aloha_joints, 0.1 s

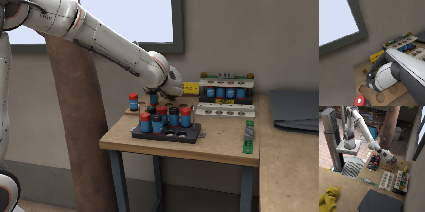R joints 41 13 114 81 35 -55, 662 -277 74, 60 49 -64, 63 -78 -1, 14, tips 21 41 177, 21 90 178, 9 62 105, -14 57 94, -30 55 85. Torso joints 363. Base. Camera -345 -410 438, 91 11 -39, 9 -99 -7
[0.714, 0.220, 1.989, 1.417, 0.608, -0.963, 0.10, 0.021, 0.041, 0.177, 0.021, 0.090, 0.178, 0.009, 0.062, 0.105, -0.014, 0.057, 0.094, -0.030, 0.055, 0.085, 0.363, 0.000, 0.000, 0.000]

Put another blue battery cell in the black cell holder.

[0.714, 0.215, 1.988, 1.409, 0.608, -0.952, 0.00, 0.023, 0.059, 0.171, 0.025, 0.071, 0.173, 0.009, 0.061, 0.101, -0.014, 0.057, 0.090, -0.029, 0.056, 0.081, 0.363, 0.000, 0.000, 0.000]
